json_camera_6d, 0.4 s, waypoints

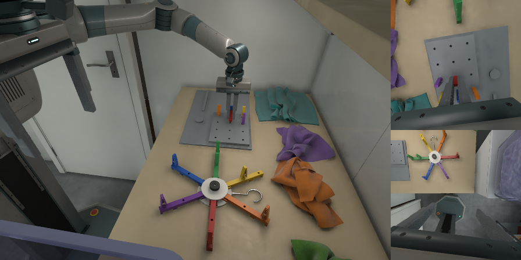R -245 -10 403, 2 79 62, -32 59 -74, 128. L 152 -63 933, 3 79 61, -98 -9 16, 11. Base. Camera 592, -3 -79 -62
{"right": {"position": [-0.245, -0.010, 0.403], "rotation": [0.947, 0.179, -0.265, -0.319, 0.591, -0.741], "gripper": 0.128}, "left": {"position": [0.152, -0.063, 0.933], "rotation": [-0.176, 0.609, -0.774, -0.984, -0.085, 0.157], "gripper": 0.011}, "base": [0.000, 0.000, 0.000]}

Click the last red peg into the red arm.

{"right": {"position": [-0.245, -0.010, 0.402], "rotation": [0.947, 0.178, -0.266, -0.319, 0.591, -0.741], "gripper": 0.128}, "left": {"position": [0.131, -0.071, 0.828], "rotation": [-0.167, 0.608, -0.776, -0.986, -0.085, 0.146], "gripper": 0.000}, "base": [0.000, 0.000, 0.000]}
